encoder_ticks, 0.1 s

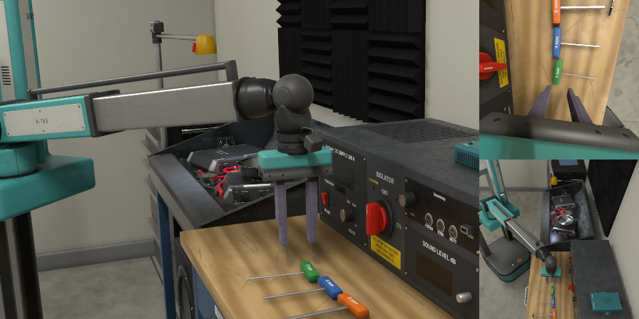R joints 7 97 370 0 -97 -137, 927 -108 915, 0 0 -100, -77 -64 0, 42. Torso joints 559. Camera 1457 -1221 1340, -49 84 -22, 87 49 -5
2128,3149,370,2049,945,489,42,559

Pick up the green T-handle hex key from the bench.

2129,3142,372,2046,964,488,42,559
